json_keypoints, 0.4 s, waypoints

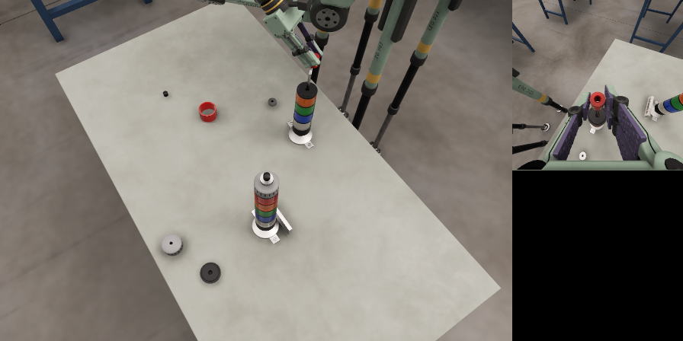R 433 178 368, -32 63 -71, 89 46 0, 23. Base. Camera 919 698 1117, -23 -39 -89, -84 54 -1
{"arm": {"points": [471.5, 101.9, 453.0, 413.8, 167.8, 368.2, 452.3, 187.6, 368.4]}, "base": [0.0, 0.0, 0.000]}

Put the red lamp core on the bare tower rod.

{"arm": {"points": [473.7, 98.3, 405.6, 418.6, 165.1, 320.5, 452.1, 182.3, 320.6]}, "base": [-0.1, 0.3, 0.000]}
